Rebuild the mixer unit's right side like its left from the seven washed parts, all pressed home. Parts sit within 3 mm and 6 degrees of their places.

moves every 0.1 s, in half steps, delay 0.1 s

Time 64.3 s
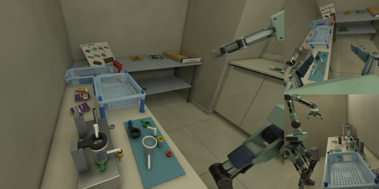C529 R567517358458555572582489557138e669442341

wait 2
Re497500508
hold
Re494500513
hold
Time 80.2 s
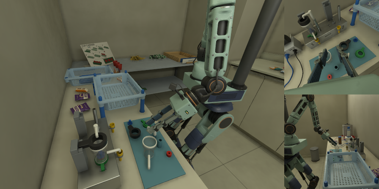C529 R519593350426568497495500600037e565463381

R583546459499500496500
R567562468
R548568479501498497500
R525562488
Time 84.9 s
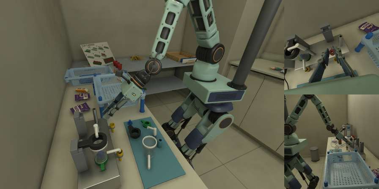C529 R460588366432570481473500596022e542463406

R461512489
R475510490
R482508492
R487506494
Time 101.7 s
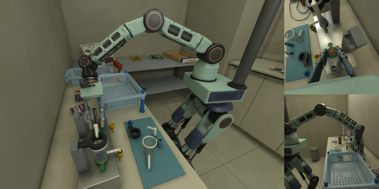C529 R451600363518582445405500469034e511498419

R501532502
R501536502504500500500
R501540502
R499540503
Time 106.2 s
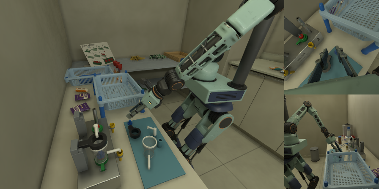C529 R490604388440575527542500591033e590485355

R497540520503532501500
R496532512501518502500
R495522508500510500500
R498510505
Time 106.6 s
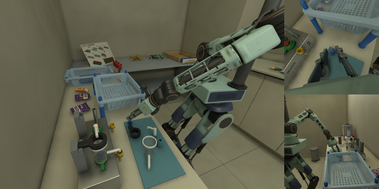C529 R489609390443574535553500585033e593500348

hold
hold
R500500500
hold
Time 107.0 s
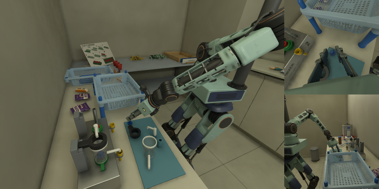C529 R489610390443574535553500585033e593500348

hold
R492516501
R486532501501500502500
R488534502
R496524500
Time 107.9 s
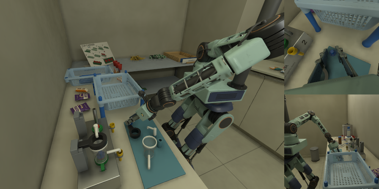C529 R487616390443574536553500585033e588505346

hold
R500500500
hold
hold
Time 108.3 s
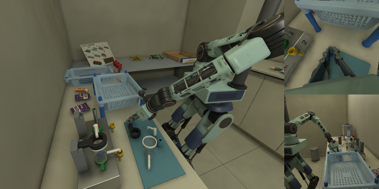C529 R487616390443574536553500585012e589505346

hold
hold
hold
hold
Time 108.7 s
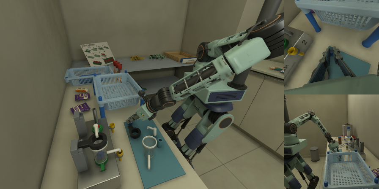C529 R487616390443574536553500585011e589505346

hold
R497468499500494500500
R493436494500488500500
R486414480497476499500
R474412467500464500500
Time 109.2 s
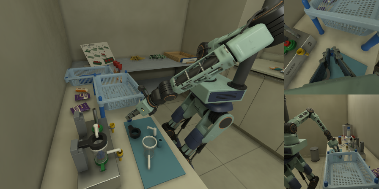C529 R484602387439574527541501591011e588492351

R466420457500456500500
R461432451500452500500
R454446447500452500500
R448458443500452500500
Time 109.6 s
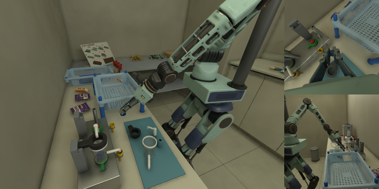C529 R476589377433574505507499600011e580471367

R436470441498452501500
R430482446498456501500e411472569
R433496455498464501500e418492554
R446506465498474501500
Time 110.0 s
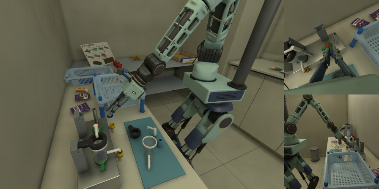C529 R462586366434574486478499598011e563464381

R457512478497484499500
R466514485499490498500
R477510492
R484508493
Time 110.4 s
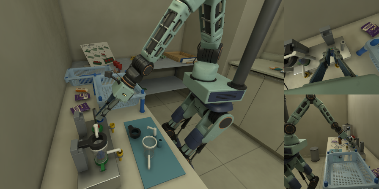C529 R455588364436574481472500596011e553466385

R490506495
R492506497
R495502498
hold
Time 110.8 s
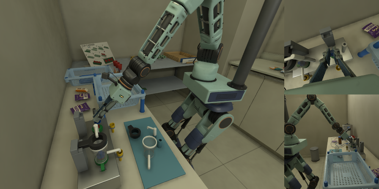C529 R453589363436574481472500596011e552468385

hold
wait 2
R496506501499500503500
R493514503
R494516502
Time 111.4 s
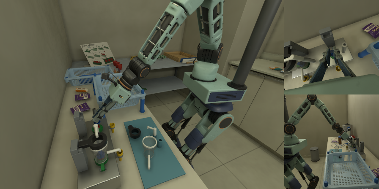C529 R452591363435573481472500596011e551469384

R498514501
R500512500
R500514500
R500514500500500500500
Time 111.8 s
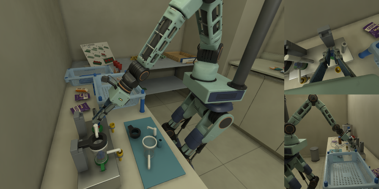C529 R452593363434573481472500596011e550471382

R501512502
R503508501
hold
hold
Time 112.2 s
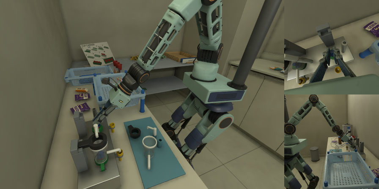C529 R452594363434573481472500596011e549472381

R500506500501500497500
R500512500
R500518500502500495500
R503524501
R503530501502500495500
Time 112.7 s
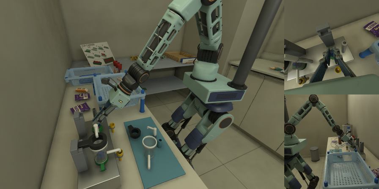C529 R452595363435574481472500596011e548472382

R503534501
R503538501
R503542501
R503542501503500492500
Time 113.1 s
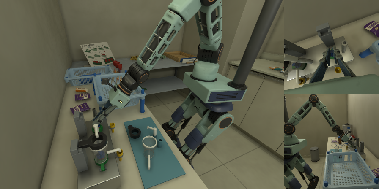C529 R452595363434573481472501596011e548473381

hold
hold
R503518501503498497500
R503496501502498499500
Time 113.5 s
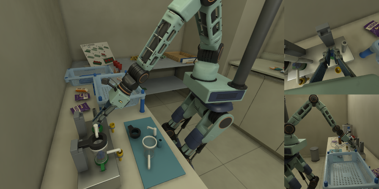C529 R452595363434573481472501596011e548473381

R503492501
R503490501501500502510
R503490501501500502508
hold
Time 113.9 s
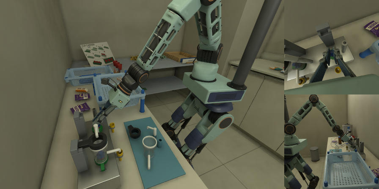C529 R452594363434573481472500596014e550472381

hold
hold
hold
hold
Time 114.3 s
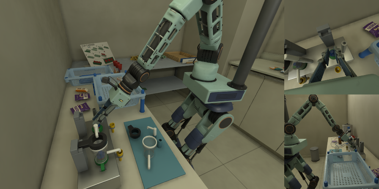C529 R452593363434573481472500596020e550472381

R522482502500502500500
R546462503500506500540
R564460494500518500540
R573470484501528502540
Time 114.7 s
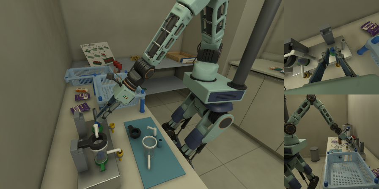C529 R463587363433573487481500598031e560467379

R575480473503534501540
R571486472501538502538
R569492469501542502500
R570494464501544504500e652600417
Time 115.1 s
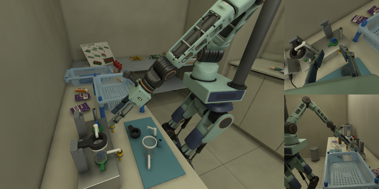C529 R478584357432573506509500600075e590475362

R572496459501546504500e647620430
R572500459501546504500
R571502462503546503500
R572504459503548503500
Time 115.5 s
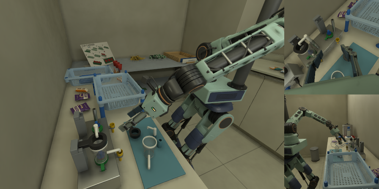C529 R494583348436571529542500591075e615499351

R575510460501548504500
R579520461501546504500e519576484
R576530464503542501500e505568485
R556542474503532501500e492558486
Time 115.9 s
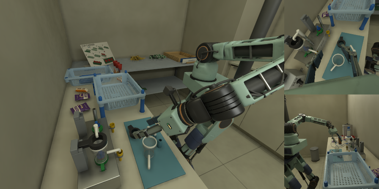C529 R509587340446570547566500575075e621515348

R532546490502522499500e485540489
R513540499499512498500e486524492
R500526504499506498500
R497512503
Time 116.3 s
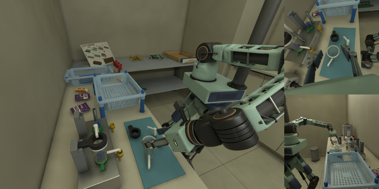C529 R513595339452569554574500567075e619522346

R498504501
hold
hold
hold
R494518507498498501500
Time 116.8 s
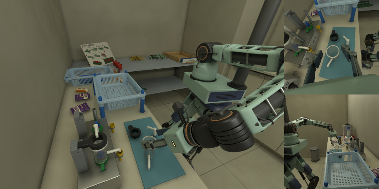C529 R513595339452570553574500567075e618522346

R492534512498496501500
R493536509
R499526503
R500514500
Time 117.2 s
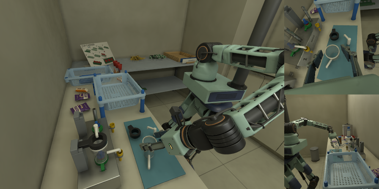C529 R511602341451570552573501568075e618525345

hold
hold
R500500500500500500460
R500500500500500500460
R500500500500500500460
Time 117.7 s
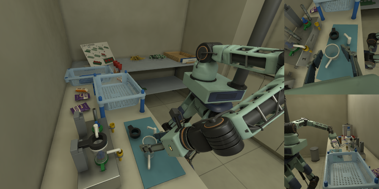C529 R511602341451570552573501568073e618525345

R500500500500500500460
R500500500498500501460
R500500500498500501490
R499500498500500500490
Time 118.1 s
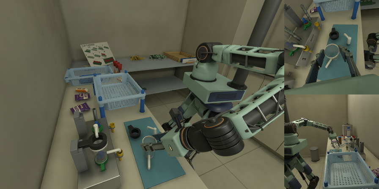C529 R512602341451570552573501568058e619525346

R499500498500500500490
hold
hold
hold
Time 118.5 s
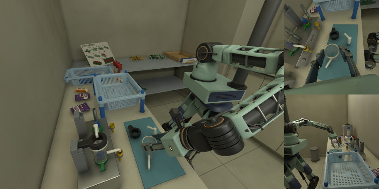C529 R511602341451570552573501568057e618525345

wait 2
Re489474500
Re478454500
Re472448500
R498488501500498500500e478446504
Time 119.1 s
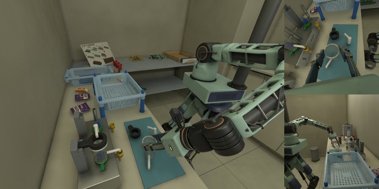C529 R511602341450570552573501568057e615517345

R494460502500490500500e494438511
R486436508500480500500e514434520
R474428516500466500500e527424530
R463436525500456500500e527422537
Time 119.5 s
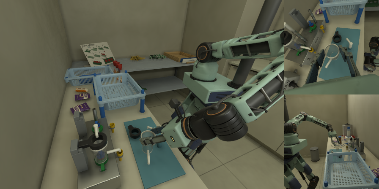C529 R508591343443570544562501578057e617503350

R458448529500452500500e517424538
R460460529502452499500e506428536
R460466529503452501500
R459470527501452502500
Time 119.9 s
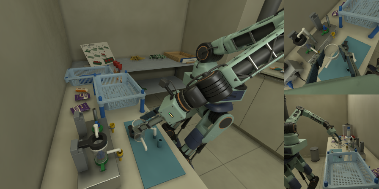C529 R498581350431570518526500597057e618486358

R461474526500452500500
R461476526500452500500
R462478528500452500500
R463480525500454500500
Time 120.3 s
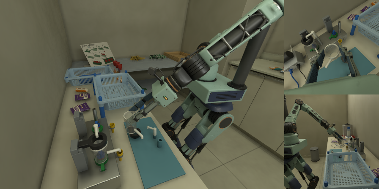C529 R490576356429570493490500599057e606470368

R460480524500452500500
R460480524500452500500
R460482524499452498500
R457482523499452498500
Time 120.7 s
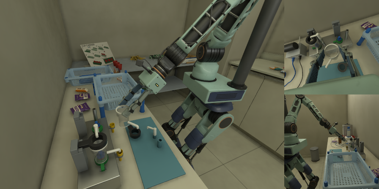C529 R482573361435570471459500591057e584456383

R453482523498452501500
R450484521498452501500
R447490523499452498500e414508544
R440494521502452499500e411524526
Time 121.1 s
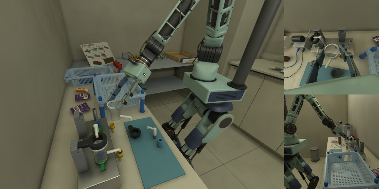C529 R472569365449569449429500571057e564454397

R433500515502452499500e407542504
R432508507500456500500
R435514499500464500500
R445516491500476500500
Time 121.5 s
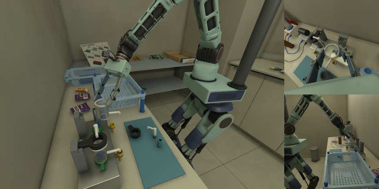C529 R458570367469570436410501545057e545465397

R461514487
R477510492499498503500
R490502497
hold
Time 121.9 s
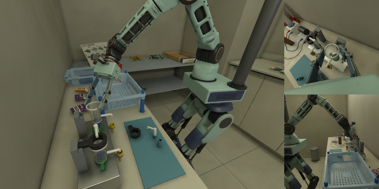C529 R452572365472570434408500540057e539470396

hold
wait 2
R502516495507500502500
R503530490513502506500
R504534488514502508500
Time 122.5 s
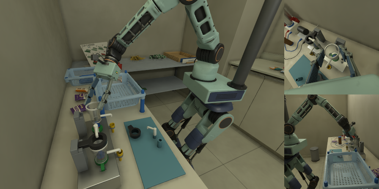C529 R452576364470572438408497540057e540470394

R505530490511502506500
R502522493508500503500
R500514496
R499506498
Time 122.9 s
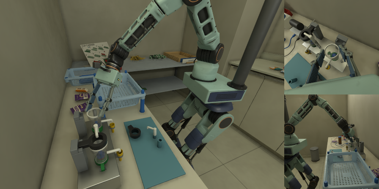C529 R452581362468575442409492540057e541472391

R500502500
hold
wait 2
R502502499
R502504499
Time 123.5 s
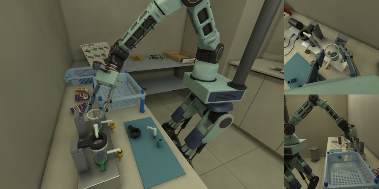C529 R453581362467575442409492540057e541472391

R502508499
R500508500
R499506503
R498504507
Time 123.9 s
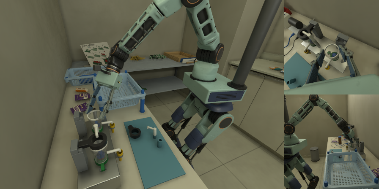C529 R453583362468575442409492540057e540472390

R497502510495500498500
R495504510490500495500
R495506510489500494500
R497506508490500495500
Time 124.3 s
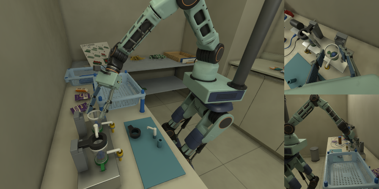C529 R452583364470571436409498540057e536474393

R498504505493500498500
hold
hold
hold
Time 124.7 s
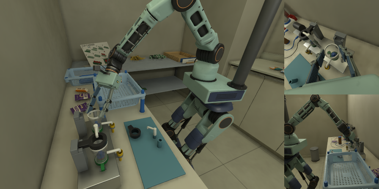C529 R452583365471570434409499540057e534475394

R500506500502500499500
R500512500504500499500
R500518500
R500522500506500498500
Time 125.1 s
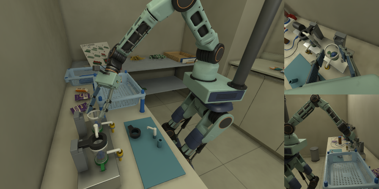C529 R452584365471570435409500540057e534476394

R501528502
R501534502
R501538502507500497500
R501542502
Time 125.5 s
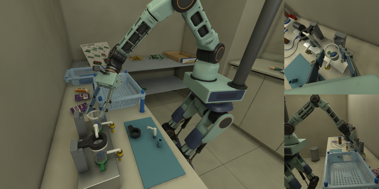C529 R452584365471570434408500540057e534476394

hold
hold
R501516502504500499500
R501496502502500499500
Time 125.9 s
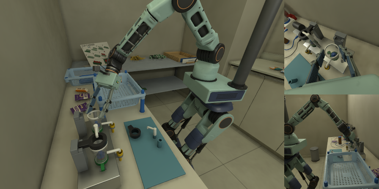C529 R452584365471570434408499540057e534476394

R501492502500500500500
R501492502500500500510
R501492502500500500509
hold
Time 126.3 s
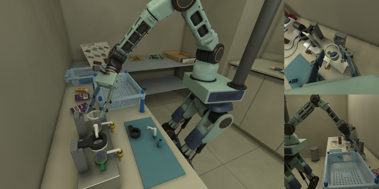C529 R452583365471570435408499540066e535475395

hold
hold
hold
R514482518500506500500
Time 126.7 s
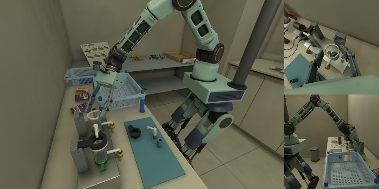C529 R452583365471570435409499540066e535475395

R531466535500512500508
R550470534500526500500
R563494518502540499500
R564510505502546499500e576454485
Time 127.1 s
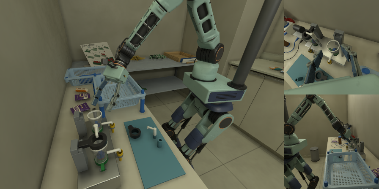C529 R463578371456570443420499560074e546464397

R559516498501548497500
R551522497503548497500
R549524494503546497500
R545524493501546497500
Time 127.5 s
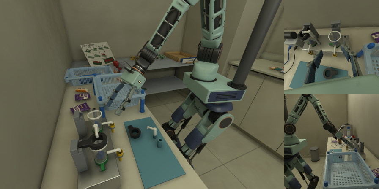C529 R474583370441571462446500584074e561459390

R543524494501548497500
R543524494502548499500
R542524492502548499500
R540526493501548497500
